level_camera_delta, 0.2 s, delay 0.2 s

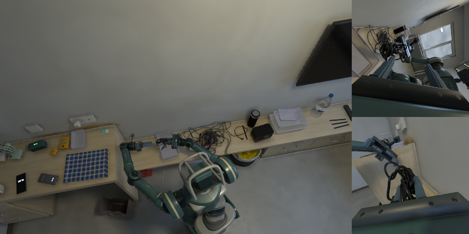R -218 1738 792, -99 7 15, 15 0 99, 19. L -310 1667 736, 98 11 17, 18 -83 -53, 80. Base. Camera 1998, -6 86 50, 100 7 0

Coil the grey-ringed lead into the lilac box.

R500500500500500500491 L487476493559512543500 B500500500
